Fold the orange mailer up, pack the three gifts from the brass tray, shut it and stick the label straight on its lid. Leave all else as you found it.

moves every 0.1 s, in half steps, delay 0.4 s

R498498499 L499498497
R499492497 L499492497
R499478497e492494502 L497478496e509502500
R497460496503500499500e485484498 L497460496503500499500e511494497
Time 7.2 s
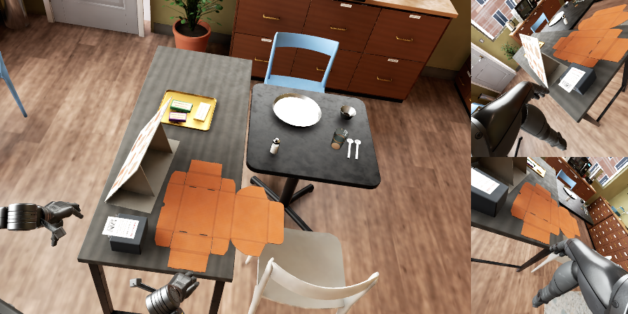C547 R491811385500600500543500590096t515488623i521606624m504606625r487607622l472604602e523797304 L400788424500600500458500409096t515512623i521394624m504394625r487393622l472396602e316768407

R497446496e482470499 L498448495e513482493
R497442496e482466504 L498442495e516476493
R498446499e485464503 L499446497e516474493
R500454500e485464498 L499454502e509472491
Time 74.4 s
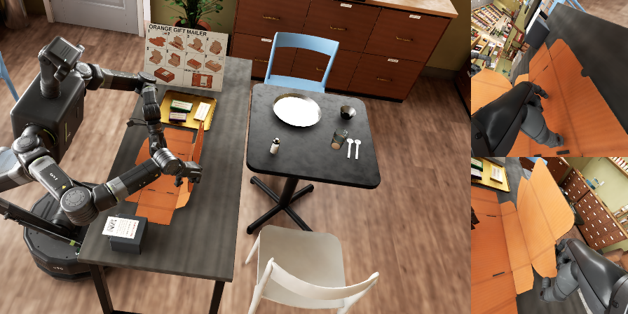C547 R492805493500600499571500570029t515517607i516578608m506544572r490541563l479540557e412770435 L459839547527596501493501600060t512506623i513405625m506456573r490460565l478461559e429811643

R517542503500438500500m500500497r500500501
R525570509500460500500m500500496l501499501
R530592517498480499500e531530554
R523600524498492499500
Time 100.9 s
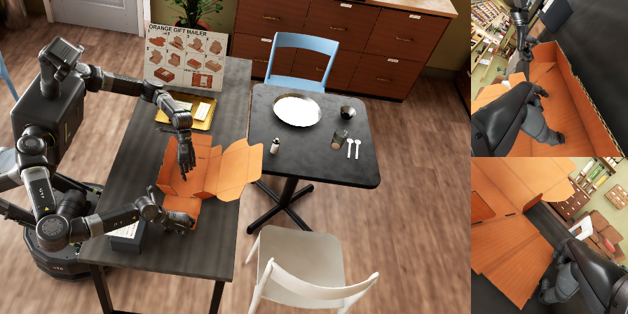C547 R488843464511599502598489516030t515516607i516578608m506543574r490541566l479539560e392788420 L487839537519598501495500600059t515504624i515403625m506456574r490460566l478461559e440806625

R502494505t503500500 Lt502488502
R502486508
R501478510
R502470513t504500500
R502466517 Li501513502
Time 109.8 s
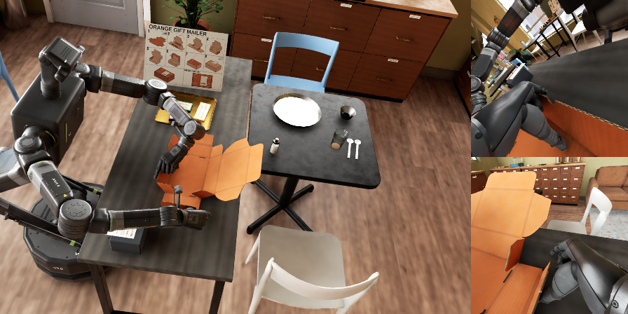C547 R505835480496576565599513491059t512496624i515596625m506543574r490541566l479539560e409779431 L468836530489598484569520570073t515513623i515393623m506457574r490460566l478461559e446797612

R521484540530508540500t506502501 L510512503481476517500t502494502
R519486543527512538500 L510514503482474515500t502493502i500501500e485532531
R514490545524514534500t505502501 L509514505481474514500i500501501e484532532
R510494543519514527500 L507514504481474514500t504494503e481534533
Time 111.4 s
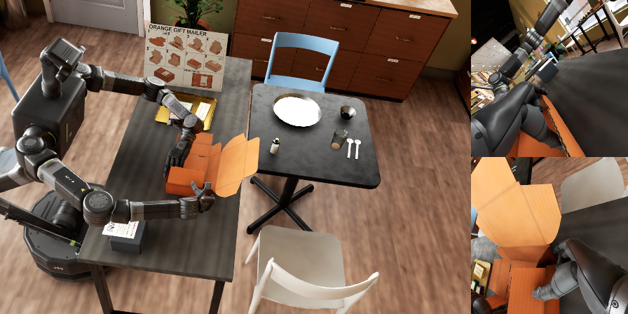C547 R504827503477538590582557497058t519499625i515600625m506543574r490541566l479539560e418786442 L473833530488591460538541583071t514512623i515395624m506457574r490460566l478461559e441803625

R493504517500506500500t494499500i500494501 Lt509495501i500502500
R494504515500506500500 Li500502500
Rt495500500 Lt509494502i500503501
Li499503501
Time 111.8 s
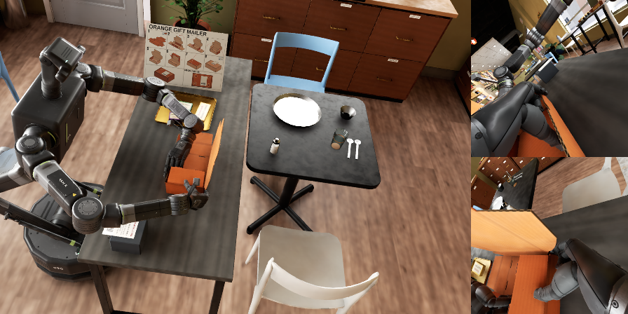C547 R500826504482541590586551494057t517499624i515597625m506543574r490541566l479539560e414785436 L473833530487591460539542582071t514512623i515396624m506457574r490460566l478461559e441803625

Lt509494502i499504501
Ri500494501 Li499505501r500500501
Lt510494502i500505501
Ri499493501 Li500505501
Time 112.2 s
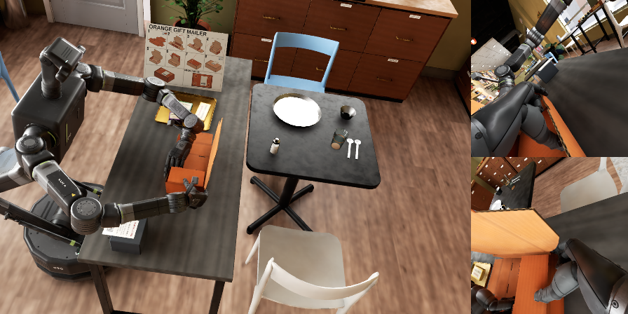C547 R500826505485540590585551491059t515496624i515597625m506543574r490541566l479539560e413784435 L473833530487591460539541582070t514513623i516398625m506457574r490460566l478461559e441803625

Rt496502500 Li500504501
Li500504501
Rt496503500 Lt509494502
hold
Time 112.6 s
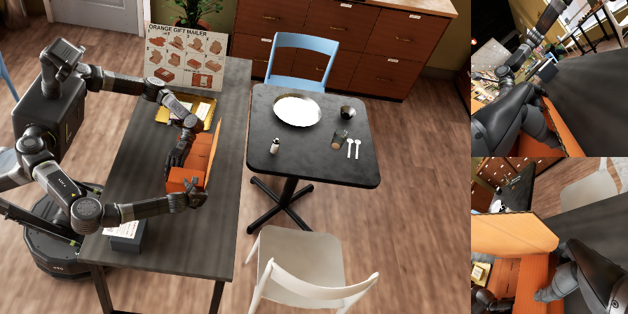C547 R500826505485540590585551491059t515496624i515597625m506543574r490541566l479539560e413784435 L473833530487591460539541582068t514512623i515402625m506457574r490460566l478461559e441803625

Ri500495501
hold
Rt497503501 Li499501500
Ri501495501
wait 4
Rt497503500
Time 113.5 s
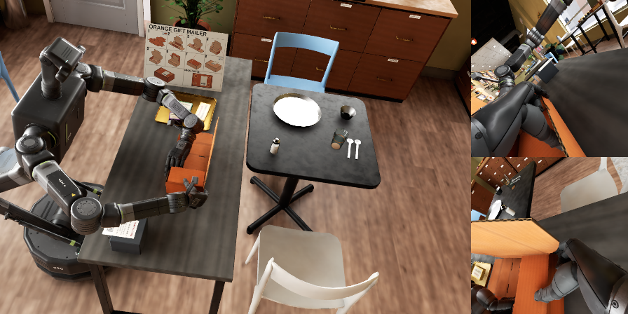C547 R500826505485540590585551492058t515497625i515596625m506543574r490541566l479539560e413784435 L473833530487591460539542582066t514512623i515406626m506457574r490460566l478461559e441803625

Ri500496501 Lt509493502
Li499500500
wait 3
Lt510493502
hold
hold
Rt498503500 Lr499499500
hold
hold
Lt509494501
Li500500501
Lr501500500
Lt509494502
R496506507499498497500i500496500 L491524500t505488504i500505501
R494514515495500488500 L492514502494494506500t502484503i499507500
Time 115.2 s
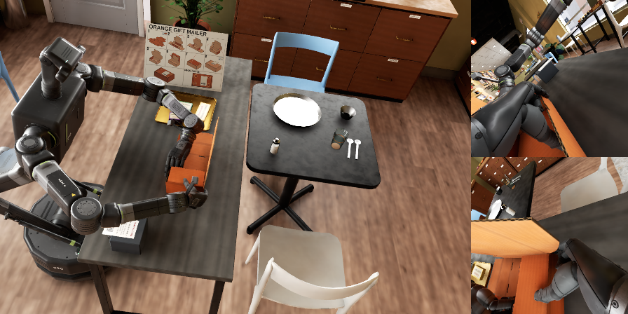C547 R500826506485540590585551492058t515497624i515596626m506543574r490541566l479539560e413784435 L473833530488591460539541582067t514512622i515404626m506457574r489459566l478461559e441803625

R491524525491500479500i499496500 L492502502498490503500t501483502i499507499
R488526525490500474500t496505501 L494490499504492500500t502489501i499506498
R487530520490500476500t492508501i500499500e492502493 L495478493511496492500t501491500i499506499
R488532514491500479500t488511502i500499500 L498468478525500484500t500491499i500510499
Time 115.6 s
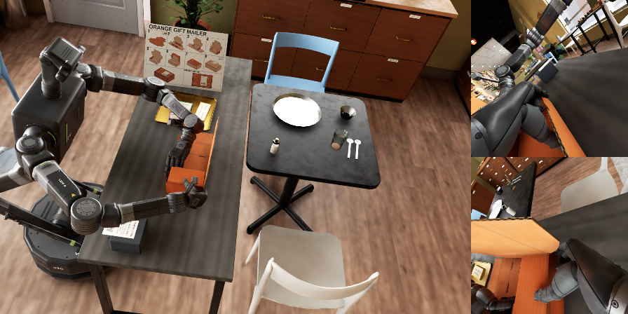C547 R500826506486541590587548491059t517495624i515595625m506543574r490541566l479539560e413785435 L473833530488591461538541583063t513510623i516407627m506457574r490460566l478461559e441803626

R488532514493500484500t487513503i500500501 L496462466539500480500t500490500i500512500
R489534515492500489500t483515503 L498460455546500475500t500490500i500512500
Rt483513501 L500468459548502472500t500490500i499512500
Rt485509501i500498500 L502478464538502473500t500491500i499511500e519428437
